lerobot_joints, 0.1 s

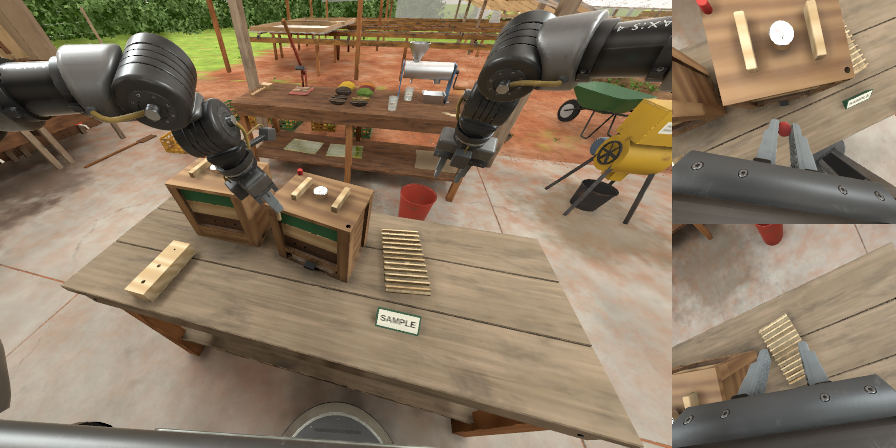R joints 126 24 -126 89 -65 14 -6, 647 -260 1160, 34 -7 -94, -36 -93 -6, 40. L joints 117 36 -101 116 -67 10 -53, 525 167 1143, 25 -27 -93, -73 -68 0, 16. Torso joints 782. Base. Head 3 45. Camera 132 4 1480, 71 4 -71, 5 -100 0
{"right_j1.pos": 126.4, "right_j2.pos": 23.9, "right_j3.pos": -125.7, "right_j4.pos": 88.6, "right_j5.pos": -65.1, "right_j6.pos": 14.3, "right_j7.pos": -5.9, "right_grip.pos": 36, "left_j1.pos": 117.2, "left_j2.pos": 36.3, "left_j3.pos": -100.5, "left_j4.pos": 115.9, "left_j5.pos": -67.5, "left_j6.pos": 10.1, "left_j7.pos": -53.3, "left_grip.pos": 15, "t1.pos": 781.5, "forward.pos": 0.0, "left.pos": 0.0, "turn_left.pos": 0.0, "pan.pos": 2.9, "tilt.pos": 45.0}

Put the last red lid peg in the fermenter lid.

{"right_j1.pos": 126.5, "right_j2.pos": 23.9, "right_j3.pos": -125.7, "right_j4.pos": 88.6, "right_j5.pos": -65.1, "right_j6.pos": 14.4, "right_j7.pos": -5.9, "right_grip.pos": 36, "left_j1.pos": 117.8, "left_j2.pos": 28.2, "left_j3.pos": -100.1, "left_j4.pos": 112.1, "left_j5.pos": -65.6, "left_j6.pos": 11.6, "left_j7.pos": -52.3, "left_grip.pos": 0, "t1.pos": 780.9, "forward.pos": 0.0, "left.pos": 0.0, "turn_left.pos": 0.0, "pan.pos": 2.9, "tilt.pos": 45.0}
